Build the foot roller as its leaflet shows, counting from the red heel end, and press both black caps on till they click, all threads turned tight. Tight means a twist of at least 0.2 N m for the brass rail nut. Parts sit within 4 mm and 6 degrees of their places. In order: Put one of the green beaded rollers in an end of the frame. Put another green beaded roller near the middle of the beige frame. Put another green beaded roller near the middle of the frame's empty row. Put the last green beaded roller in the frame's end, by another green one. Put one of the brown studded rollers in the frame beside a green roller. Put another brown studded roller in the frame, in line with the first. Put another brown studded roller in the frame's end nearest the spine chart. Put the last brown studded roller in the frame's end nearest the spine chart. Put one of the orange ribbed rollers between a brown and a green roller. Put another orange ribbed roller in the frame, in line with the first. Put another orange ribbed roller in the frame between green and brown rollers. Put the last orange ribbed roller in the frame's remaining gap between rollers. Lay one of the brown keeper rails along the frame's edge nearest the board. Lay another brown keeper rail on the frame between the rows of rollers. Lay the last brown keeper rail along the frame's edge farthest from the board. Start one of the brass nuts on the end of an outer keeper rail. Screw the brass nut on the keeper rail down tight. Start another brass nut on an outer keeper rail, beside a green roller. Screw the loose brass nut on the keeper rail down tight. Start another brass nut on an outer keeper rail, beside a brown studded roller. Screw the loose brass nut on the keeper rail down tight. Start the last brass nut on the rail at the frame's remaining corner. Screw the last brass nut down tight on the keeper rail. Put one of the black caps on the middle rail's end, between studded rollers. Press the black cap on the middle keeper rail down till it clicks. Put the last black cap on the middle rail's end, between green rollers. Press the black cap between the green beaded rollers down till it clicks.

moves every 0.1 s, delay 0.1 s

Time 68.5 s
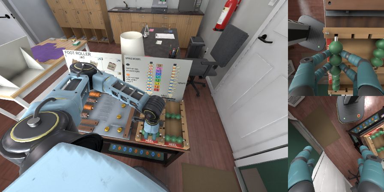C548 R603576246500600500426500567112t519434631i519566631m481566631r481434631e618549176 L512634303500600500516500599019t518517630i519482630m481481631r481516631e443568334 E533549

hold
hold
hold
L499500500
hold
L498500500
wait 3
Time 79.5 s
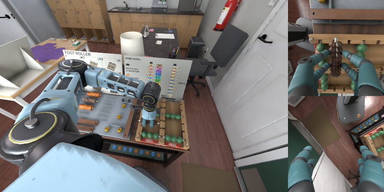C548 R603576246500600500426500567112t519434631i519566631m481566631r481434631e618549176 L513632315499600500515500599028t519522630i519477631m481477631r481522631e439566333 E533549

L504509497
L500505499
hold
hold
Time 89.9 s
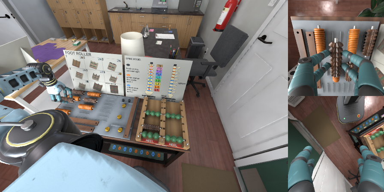C548 R603576246500600500426500567112t519434631i519566631m481566631r481434631e619549177 L382630355499600501516499599028t519522631i519478631m481478631r481522631e389554280 E533549

L570498479e498496486
L571499479e499498492
L570499479e500500498
L570499479e501500505
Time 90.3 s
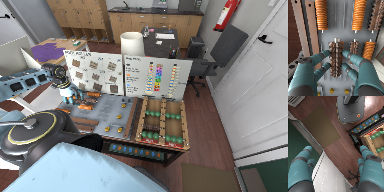C548 R603576246500600500426500567112t519434631i519566631m481566631r481434631e619549177 L408628348499600501516499599028t519522631i519478631m481478631r481522631e389552276 E533549

L570500479e502501510
L571500479e502502515
L571500479e505503523
L570499479e507504529
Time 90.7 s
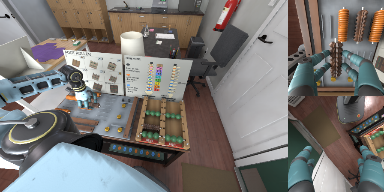C548 R603576246500600500426500567112t519434631i519566631m481566631r481434631e619549177 L429628342499600501516499599028t519522631i519478631m481478631r481522631e390552281 E533549

L570500479e509506535
L570500479e514507541
L570499479e518509547
L570499479
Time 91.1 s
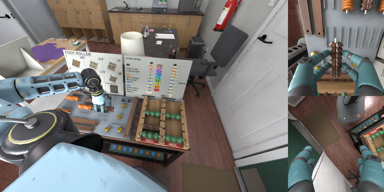C548 R603576246500600500426500567112t519434631i519566631m481566631r481434631e619549177 L455628335499600501515500599028t519522631i519478631m481478631r481522631e393555294 E533549

L570499479
L570500479
L569500479
L569499479
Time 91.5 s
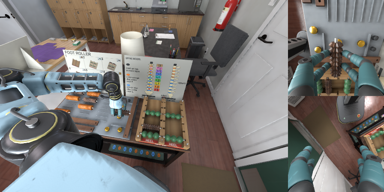C548 R603576246500600500426500567112t519434631i519566631m481566631r481434631e619549177 L479628328499600500515500599028t519522631i519478631m481478631r481522631e405559313 E533549

L569499479e561510550
L570499479
L569499480
L569499480
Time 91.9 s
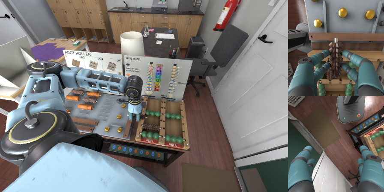C548 R603576246500600500426500567112t519434631i519566631m481566631r481434631e619549177 L502628322499600500515500599028t519522631i519478631m481478631r481522631e427563329 E533549

L569499480
L569500479
L569500479e574504508
L567500480
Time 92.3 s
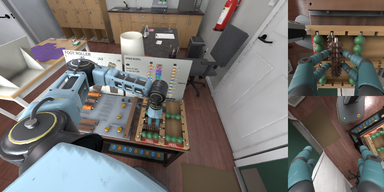C548 R603576246500600500426500567112t519434631i519566631m481566631r481434631e618549176 L525629315499600500516500599028t519522631i519478631m481478631r481522631e452566335 E533549

L559504483
L548509486
L531513491
L515513495
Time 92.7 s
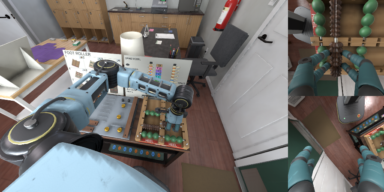C548 R603576246500600500426500567112t519434631i519566631m481566631r481434631e618549177 L543631310499600500515500599028t519522631i519478631m481478631r481522631e470568334 E533549

L505510498
hold
hold
hold
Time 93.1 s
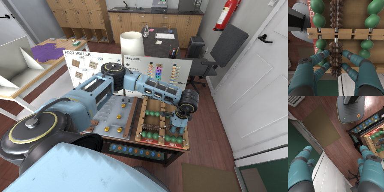C548 R603576246500600500426500567112t519434631i519566631m481566631r481434631e618549176 L544634310500600500516500599028t519522631i519478631m481478631r481522631e472569333 E533549

hold
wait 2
L498500501
L497500501
hold
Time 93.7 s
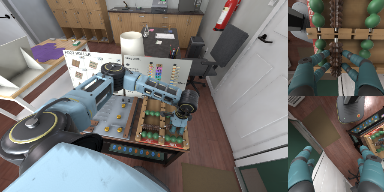C548 R603576246500600500426500567112t519434631i519566631m481566631r481434631e618549176 L544634310500600500516500599028t519522631i519478631m481478631r481522631e472569333 E533549

hold
hold
L499506499
L499513499
L499518499
